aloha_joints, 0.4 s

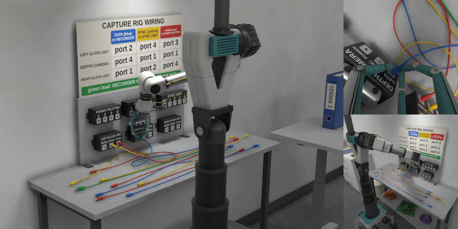R joints 62 43 -90 104 54 -73 -39, 586 -173 84, 19 0 -98, -27 96 -5, 11, tips 0 -18 199, 6 5 196, -6 7 198. Torso joints 486. Base. Camera -1193 1428 843, 68 -69 -26, -71 -70 1
[1.079, 0.742, -1.563, 1.808, 0.946, -1.268, -0.685, 0.06, 0.000, -0.018, 0.199, 0.006, 0.005, 0.196, -0.006, 0.007, 0.198, 0.486, 0.000, 0.000, 0.000]

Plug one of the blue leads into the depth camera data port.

[1.084, 0.762, -1.558, 1.850, 0.948, -1.287, -0.670, 0.11, 0.000, -0.021, 0.198, 0.011, 0.008, 0.197, -0.011, 0.009, 0.198, 0.486, 0.000, 0.000, 0.000]
